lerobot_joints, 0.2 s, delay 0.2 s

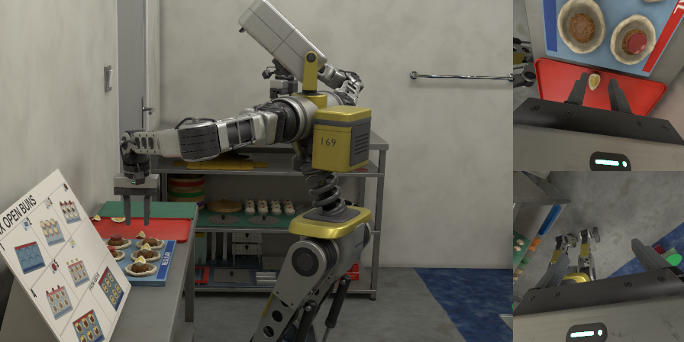R joints 116 75 -79 130 -60 112 -118, 275 -279 1135, 0 0 -100, -1 -100 0, 110. L joints 97 94 -107 118 85 -82 146, 316 422 922, -1 0 -100, 85 53 0, 37. Torso joints 427. Camera -813 1714 1429, 50 -84 -21, -86 -52 3
{"right_j1.pos": 115.8, "right_j2.pos": 74.7, "right_j3.pos": -79.0, "right_j4.pos": 130.0, "right_j5.pos": -60.0, "right_j6.pos": 111.8, "right_j7.pos": -117.5, "right_grip.pos": 100, "left_j1.pos": 97.2, "left_j2.pos": 93.8, "left_j3.pos": -107.1, "left_j4.pos": 117.6, "left_j5.pos": 85.1, "left_j6.pos": -81.8, "left_j7.pos": 146.4, "left_grip.pos": 34, "t1.pos": 427.0}

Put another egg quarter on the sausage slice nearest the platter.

{"right_j1.pos": 115.8, "right_j2.pos": 74.7, "right_j3.pos": -79.0, "right_j4.pos": 130.0, "right_j5.pos": -60.0, "right_j6.pos": 111.8, "right_j7.pos": -117.6, "right_grip.pos": 100, "left_j1.pos": 96.2, "left_j2.pos": 90.0, "left_j3.pos": -107.1, "left_j4.pos": 118.7, "left_j5.pos": 85.0, "left_j6.pos": -80.5, "left_j7.pos": 151.3, "left_grip.pos": 34, "t1.pos": 427.0}
